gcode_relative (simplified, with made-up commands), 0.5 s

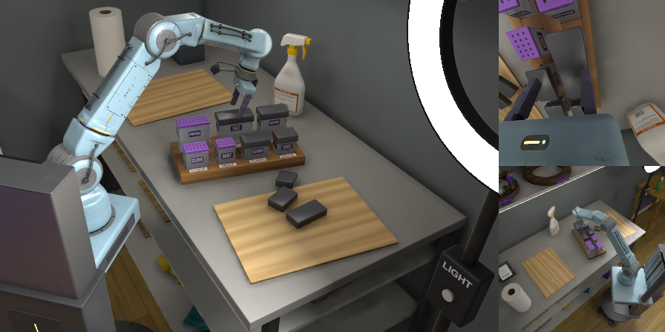R 479 -322 168, -18 29 -94, 86 51 0, 67. Base. Camera -869 -665 936, 79 17 -59, 23 -97 3

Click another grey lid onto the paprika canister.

G91 G1 X-80.7 Y-79.0 Z14.2 A1.6 B1.2 C4.4 S66.6
